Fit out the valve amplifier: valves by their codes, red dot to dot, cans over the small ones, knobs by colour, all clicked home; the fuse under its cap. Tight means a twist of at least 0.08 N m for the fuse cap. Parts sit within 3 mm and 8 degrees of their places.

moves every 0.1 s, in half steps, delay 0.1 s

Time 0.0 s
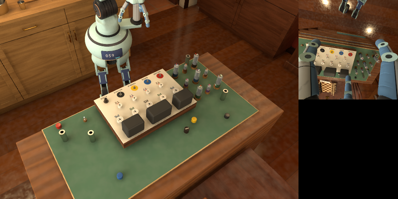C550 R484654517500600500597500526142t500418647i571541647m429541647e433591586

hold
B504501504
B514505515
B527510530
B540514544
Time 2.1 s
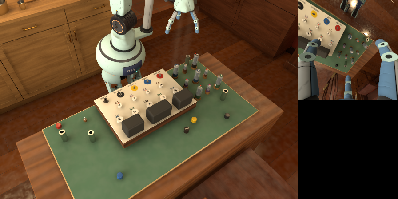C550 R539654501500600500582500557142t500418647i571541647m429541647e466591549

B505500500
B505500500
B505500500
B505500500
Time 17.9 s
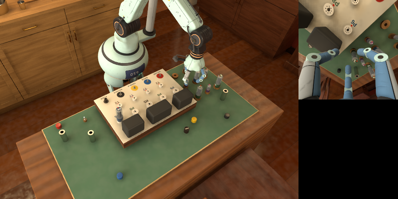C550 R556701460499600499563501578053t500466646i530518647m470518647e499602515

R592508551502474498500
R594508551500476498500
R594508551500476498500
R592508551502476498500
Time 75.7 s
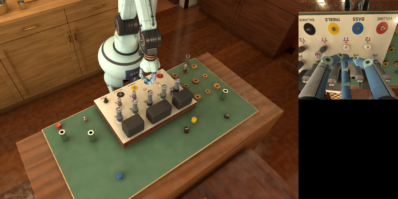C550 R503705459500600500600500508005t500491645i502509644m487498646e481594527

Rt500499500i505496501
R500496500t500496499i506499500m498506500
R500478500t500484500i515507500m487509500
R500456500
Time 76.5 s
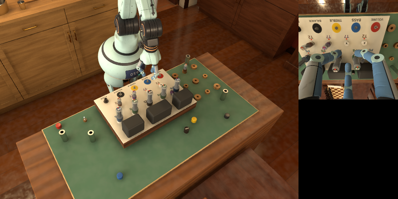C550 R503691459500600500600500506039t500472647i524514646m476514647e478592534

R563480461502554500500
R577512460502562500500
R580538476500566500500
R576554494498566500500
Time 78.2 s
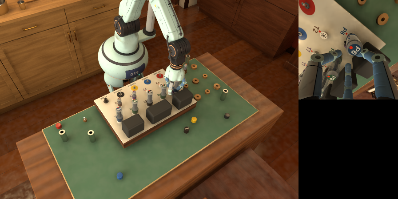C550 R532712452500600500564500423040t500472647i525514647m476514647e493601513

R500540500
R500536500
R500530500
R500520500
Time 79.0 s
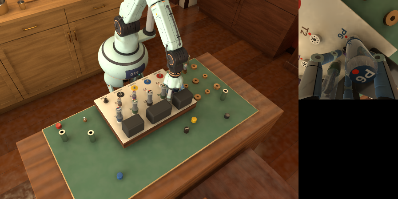C550 R532723452500600501564500423040t500472647i525514647m476514647e496604507

hold
hold
Rt500507500i495497500m505497500
Rt500513500i490494500m511494500
Rt500513500i490494500
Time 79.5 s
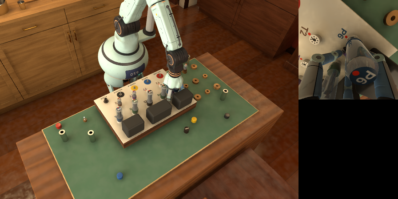C550 R532723452500600501564500423034t500476647i522513647m478513647e496605507

Rt500506500i496498500m505497500
Rt500503499m502499499
Rt500506497i492494496m506498497
Rt500509496i487491494m510495495
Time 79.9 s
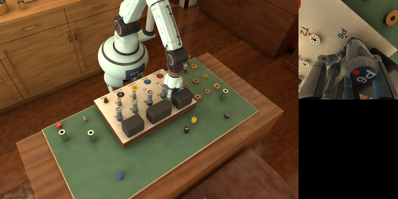C550 R532723452500600501564500423024t500482648i520512648m483509647e496604507

Rt500509496i486491493m510495495
Ri487491493m508497496
Rt500508496i488490494m506500498
Rm506501498
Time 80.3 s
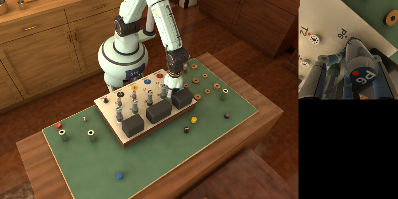C550 R532723452500600501564500423020t500484647i519513648m486505645e496605507

Ri489489494
Rm507502498
hold
hold
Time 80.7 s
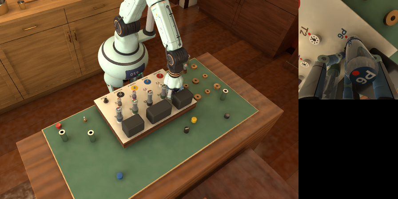C550 R532723452500600501564500423020t500484646i520513648m487507645e496605507

R500498500i488488493
R500496500
R498492500m505502499
R498490498
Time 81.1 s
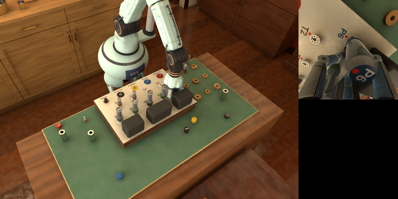C550 R532723452500600501564500423020t500484646i520512648m488507645e496604508

R498486498i486492494m507496497
R500486500
R500492500
Ri487491494m507500497
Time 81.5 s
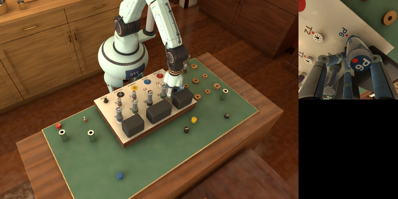C550 R532720452500600501564500423018t500486646i520513648m488505645e495603509

hold
hold
R498490498
R496478498t500505498i487490494m507501498
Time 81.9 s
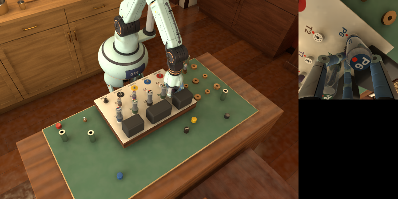C550 R532719452500600501564500423018t500486646i520513648m488505645e495603509

R496464498
R496450498
R498436498m507502497
R502428498
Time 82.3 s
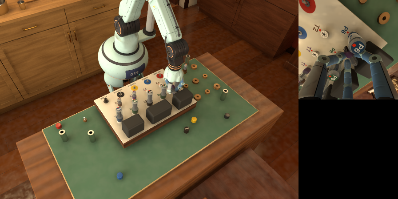C550 R531710451501600500564500423018t500486646i521512648m488505645e493601512

R510430495500504500500
R519438491500508502500
R541460479500516502500
R562484471500522500500
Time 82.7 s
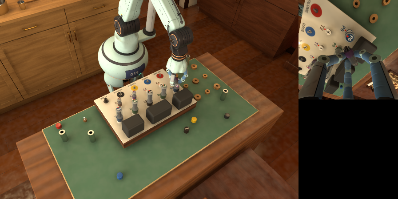C550 R534695450500600500560500420018t500486646i521512648m489506644e490599517

R572500468500524500500
R570510471500522500500
R568522475500524500500i486490493m507503498
R567534481500524498500
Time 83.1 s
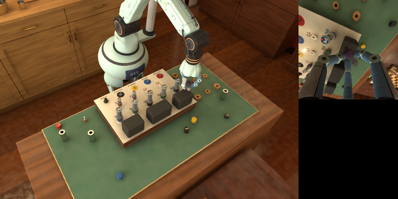C550 R549696443499600501545501411018t500486646i521512648m489506644e498604509

R563544485500524498500
R560548491498524500500
R554552494498524500500
R552556498500522498500
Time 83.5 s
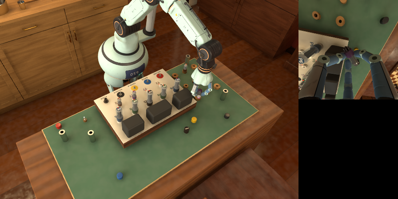C550 R563706440499600500527501404018t500486646i521512648m489506645e508613502

R550560498500522498500
R548560500498524498500
R546564500498524500500
R542564501500524500500
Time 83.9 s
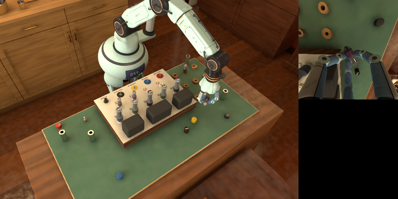C550 R573719440500600500510500400018t500486646i521512648m489506645e517622497

R536564501500524498500
R530562502500520498500
R520548502500512500500
R510534501
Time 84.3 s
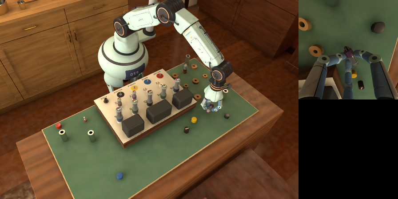C550 R581733440500600501494501400018t500486646i521512648m489506645e524631494

R504518500
hold
hold
hold
R498506500
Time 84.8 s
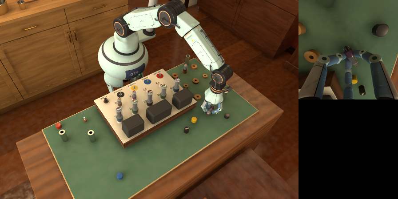C550 R582736440500600500493500400018t500486646i521512648m489506645e526634493

R498510500
R500510500
R500508500t500504498i485491492m505502498
hold
